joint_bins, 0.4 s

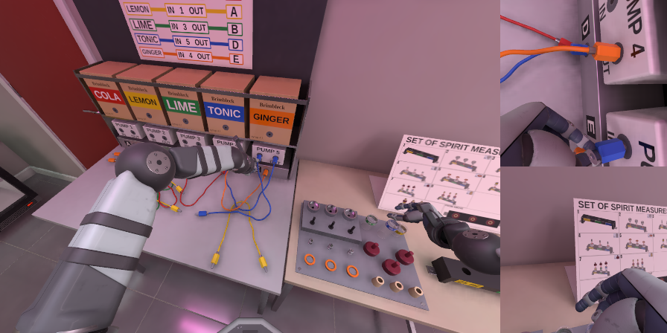R joints 139 112 65 137 75 29 -3, 405 -412 193, 52 37 -77, 57 -82 0, 17, tips 13 19 105, 13 59 105, 6 36 62, -8 34 56. L joints 109 -3 39 69 23 1 115, 683 -28 128, 69 -67 -28, -12 -49 87, 0, tips 12 -35 103, 13 -49 106, 6 -37 54, -8 -35 48. Torso joints 813. Base. Head 0 45. Camera 128 1 650, 71 0 -71, 0 -100 0

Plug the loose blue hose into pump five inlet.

128 128 128 128 128 128 128 53 128 128 128 128 128 128 128 128 128 128 128 128 128 127 128 124 128 125 127 2 128 128 129 128 128 128 128 127 127 128 127 126 128 128 128 128 128 128
